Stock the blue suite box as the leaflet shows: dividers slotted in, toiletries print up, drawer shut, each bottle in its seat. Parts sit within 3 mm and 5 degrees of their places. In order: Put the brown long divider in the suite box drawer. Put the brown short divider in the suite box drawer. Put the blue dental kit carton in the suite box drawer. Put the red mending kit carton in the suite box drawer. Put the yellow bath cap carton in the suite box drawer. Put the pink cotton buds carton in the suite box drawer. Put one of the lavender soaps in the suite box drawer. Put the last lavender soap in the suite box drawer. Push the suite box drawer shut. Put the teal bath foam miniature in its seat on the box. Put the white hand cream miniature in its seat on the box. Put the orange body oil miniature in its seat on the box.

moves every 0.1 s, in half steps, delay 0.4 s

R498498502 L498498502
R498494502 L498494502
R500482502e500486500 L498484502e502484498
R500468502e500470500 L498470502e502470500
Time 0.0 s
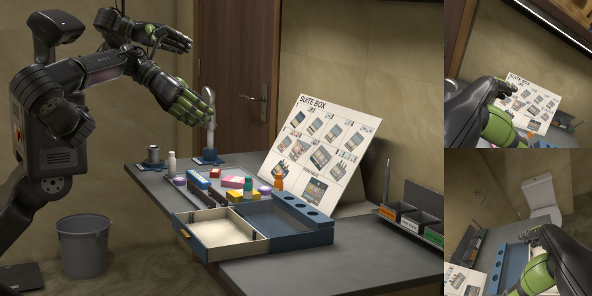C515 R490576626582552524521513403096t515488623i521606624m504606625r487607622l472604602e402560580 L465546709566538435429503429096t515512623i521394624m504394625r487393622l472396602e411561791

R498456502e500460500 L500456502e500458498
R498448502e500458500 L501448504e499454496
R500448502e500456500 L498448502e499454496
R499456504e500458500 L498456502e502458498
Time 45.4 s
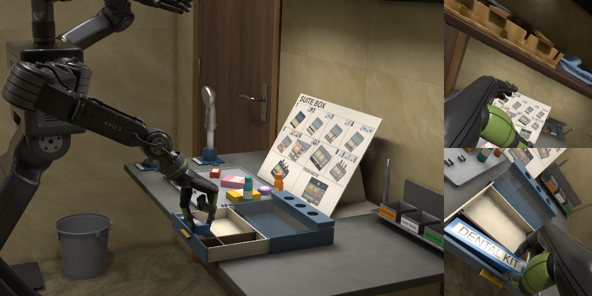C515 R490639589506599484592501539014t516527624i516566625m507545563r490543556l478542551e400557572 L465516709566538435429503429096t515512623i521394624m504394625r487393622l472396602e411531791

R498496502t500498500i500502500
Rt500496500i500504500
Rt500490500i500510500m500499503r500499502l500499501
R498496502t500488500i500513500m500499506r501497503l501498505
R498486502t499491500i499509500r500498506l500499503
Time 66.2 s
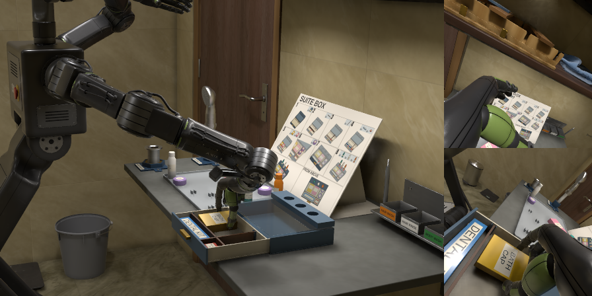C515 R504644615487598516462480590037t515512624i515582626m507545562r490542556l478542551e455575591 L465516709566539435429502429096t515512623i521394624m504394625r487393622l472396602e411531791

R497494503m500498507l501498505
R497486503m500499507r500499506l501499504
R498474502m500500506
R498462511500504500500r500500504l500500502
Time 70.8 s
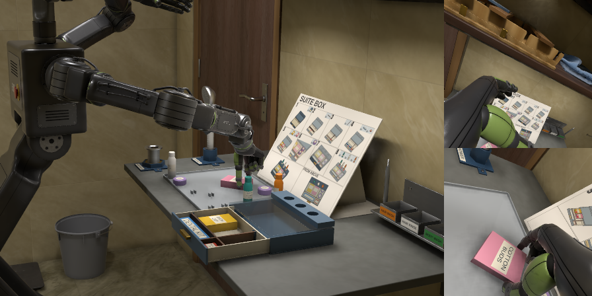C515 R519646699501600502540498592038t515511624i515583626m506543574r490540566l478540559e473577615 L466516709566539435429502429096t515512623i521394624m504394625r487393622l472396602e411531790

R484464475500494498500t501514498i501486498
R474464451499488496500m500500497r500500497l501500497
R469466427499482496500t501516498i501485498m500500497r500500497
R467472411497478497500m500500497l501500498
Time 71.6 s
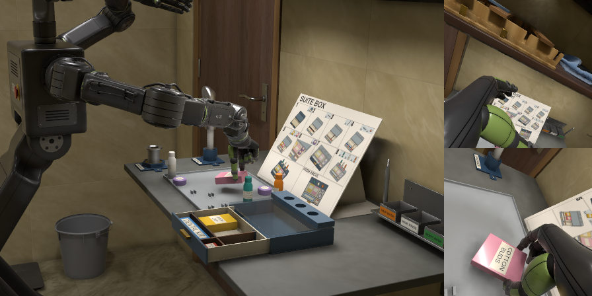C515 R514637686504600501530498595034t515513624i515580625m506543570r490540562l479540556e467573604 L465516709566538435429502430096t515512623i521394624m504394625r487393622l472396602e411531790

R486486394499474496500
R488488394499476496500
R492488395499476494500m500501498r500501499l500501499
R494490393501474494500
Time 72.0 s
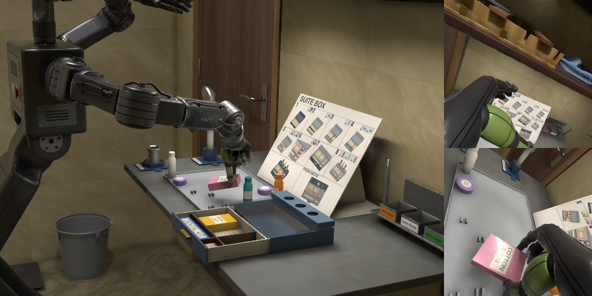C515 R509633664509600501512498599034t515513624i515580625m506543566r490540559l479540554e454570590 L465516709566538435429502430096t515512623i521394624m504394625r487393622l472396602e411531791

R498490394501474494500
R500492393501474494500m500501499r499501499l500501499
R502494395501474494500
R505496396501476494500
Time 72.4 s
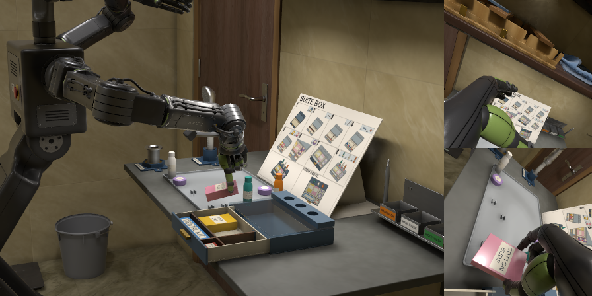C515 R507631640513599502493498600034t515513624i515580625m507544564r490541557l478541552e443567582 L465516709566538435429502430096t515512623i521394624m504394625r487393622l472396602e411531791

R507498406499478494500
R506502421499480496500
R504512446500486498500
R503518470500492498500
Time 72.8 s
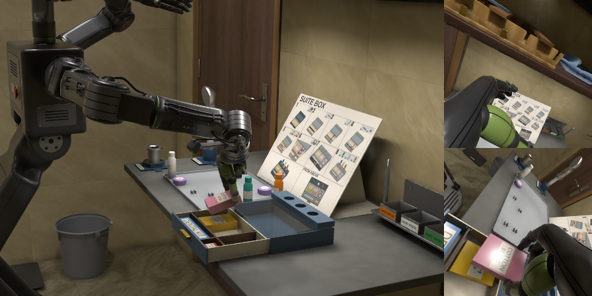C515 R508630616517598507474498596035t515513624i515580625m506545562r490542556l478542551e439566580 L465516709566538435429502429096t515512623i521394624m504394625r487393622l472396602e411531791

R502510489
R498502498
R496498501
hold
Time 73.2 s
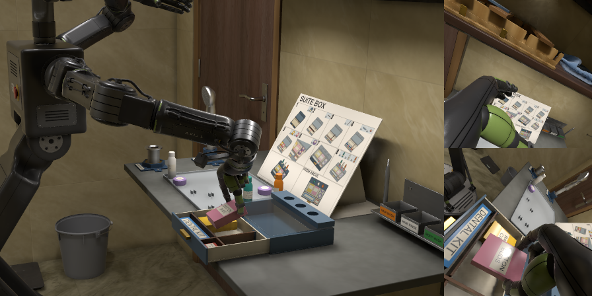C515 R510632601519598510462498592035t515513624i515580625m506545562r490542556l478542551e442567581 L466516709566539435429502429096t515512623i521394624m504394625r487393622l472396602e411531791

R498496502498500500500
R498500502497500505500
R498502502496500509500
R500504502494498512500
R503506505495498513500
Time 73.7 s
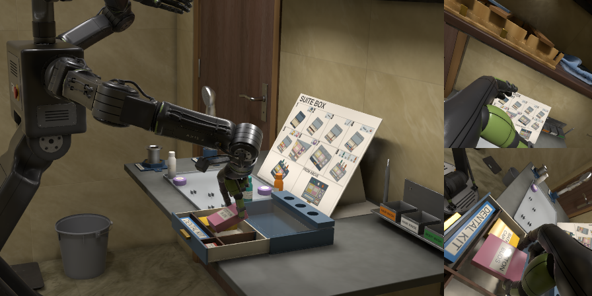C515 R510633600519598510461498592035t515513624i515580625m506545562r490542556l478542551e443567582 L465516709566538435429502429096t515512623i521394624m504394625r487393622l472396602e411531791

R501514506495498513500
R499518504494498510500
R496522501
R496522501498500502500
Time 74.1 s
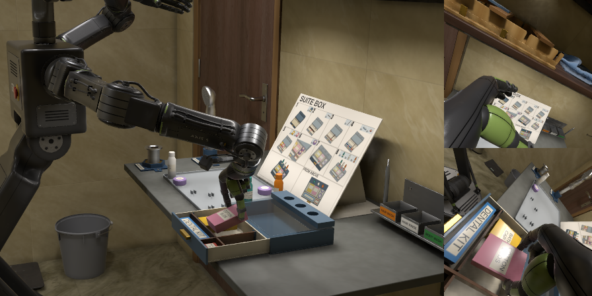C515 R510634600513599507460498592035t515513624i515580625m506545562r490542556l478542551e446569584 L465516709566539435429502429096t515512623i521394624m504394625r487393622l472396602e411531791

R496516501
R498508500
hold
R497500503
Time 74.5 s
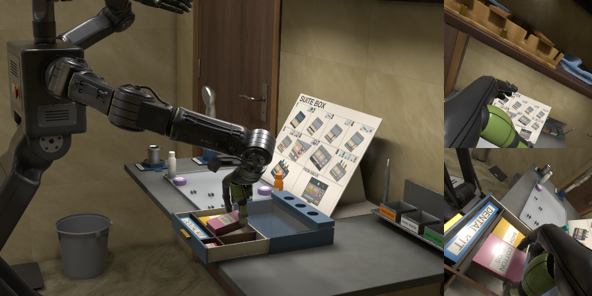C515 R511639601506600504460499591035t515513624i515580625m506545562r490542556l478542551e451571588 L466516709566539435429502429096t515512623i521394624m504394625r487393622l472396602e411531791

hold
hold
Rt501512499i501489499r500501500
R498496500t500504500i500496500
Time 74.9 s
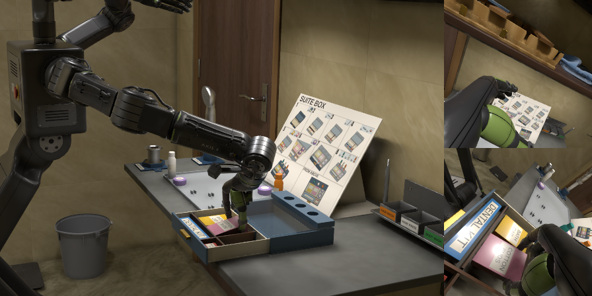C515 R511641600505600504460498592035t515513624i515580625m506545562r490542556l478542551e452572589 L465516709566539435429503430096t515512623i521394624m504394625r487393622l472396602e411531791

Rt500499500i500501500r500499500
Rt500497500i500503500r500499500
Rt500496500i500504500
hold
Rm500499502r500500502l500499501
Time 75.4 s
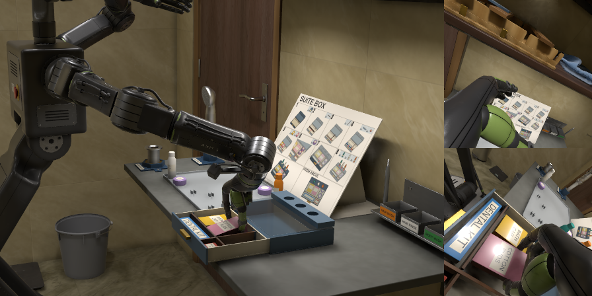C515 R511642600505600504460498592035t515513624i515581625m506545562r490543556l478542551e452573589 L465516709566539435429502429096t515512623i521394624m504394625r487393622l472396602e411531791

Rm500498507r500501504l500499503
R496494501m500498507r500499505l501498505
R496484501m500499507r500499503l501497504
R497472503m500500505r500497504l501498504
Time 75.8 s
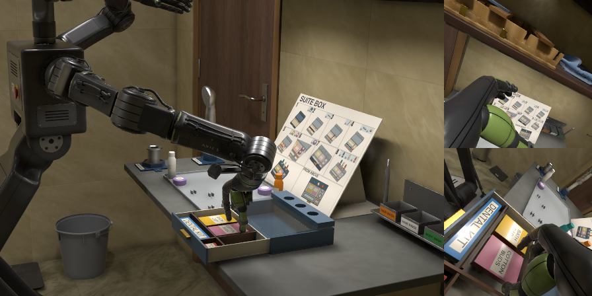C515 R511642601505600504460498592041t515509624i515585625m506545562r490542556l478542551e452573589 L465516709566539435429502429096t515512623i521394624m504394625r487393622l472396602e411531791

R500458510502500498500m500501504r500498503l501499504
R503446522502502498500r500499503l500501503
R509444549501504496500l500500502
R517450576503506493500r500501501
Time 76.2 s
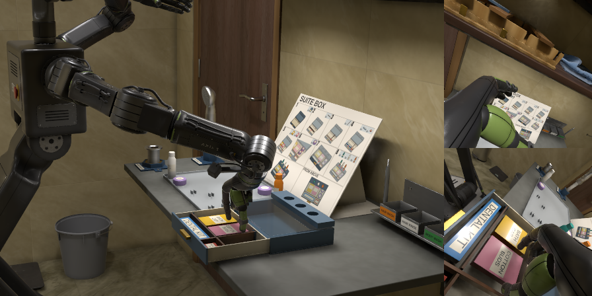C515 R511640600505600504460498591041t515508624i515585625m506543570r490541561l478540555e452572588 L466516709566539435429502429096t515512623i521394624m504394625r487393622l472396602e411531791

R521462592503506493500r500501501
R522472597505506493500r500501501
R525480601504508491500
R525484601504508491500r500500501
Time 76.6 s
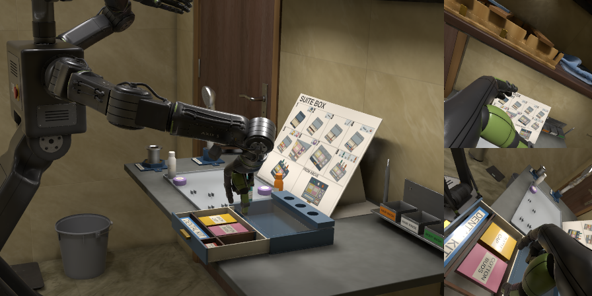C515 R512630606507600505461498592042t515508624i515585625m506544574r490539564l478539559e450570586 L465516709566539435429503429096t515512623i521394624m504394625r487393622l472396602e411531791

R523490601504508491500
R523494601504508491500e528502524
R523500601504508491500
R523502601504508491500
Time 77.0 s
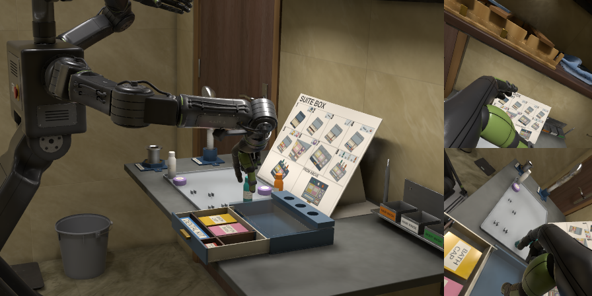C515 R518624627513599506466499594042t515508624i515585625m506544574r490540565l478539560e452569588 L466516709566538435429502429096t515512623i521394624m504394625r487393622l472396602e411531791

R523510601502506491500
R523514599502506491500
R522522597504508491500
R521528592504508489500e533510546
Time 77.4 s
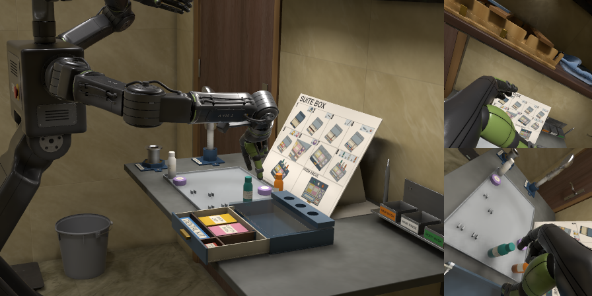C515 R525623650520598508471498596042t515508624i515585625m506544574r490540566l478539560e458570594 L465516709566538435429503429096t515512623i521394624m504394625r487393622l472396602e411531791

R516536576502506491500e528510543
R511540559501504494500e521518538
R505542532
R501534512
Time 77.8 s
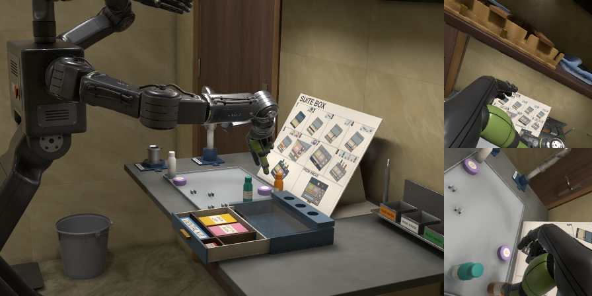C515 R531627672526596509477498597042t515508624i515585625m506544574r490540566l478539560e466574603 L466516709566539435429502429096t515512623i521394624m504394625r487393622l472396602e411531791

R498518502
hold
hold
hold
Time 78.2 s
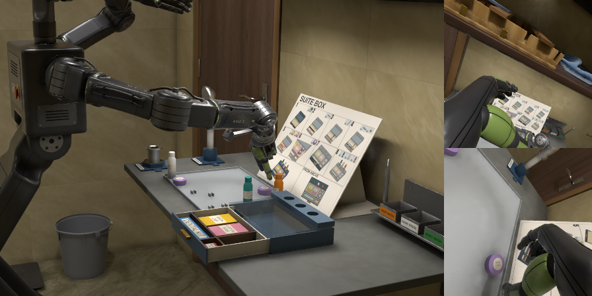C515 R534636685530595508480498598042t515508624i515585625m506544574r490540566l478539560e471577611 L466516710566538435429502429096t515512623i521394624m504394625r487393622l472396602e411531791

R498510500t500505500i500496500
R498522498i500495500
R498526500t500504500i500496500
R498526500t500504500i500495500
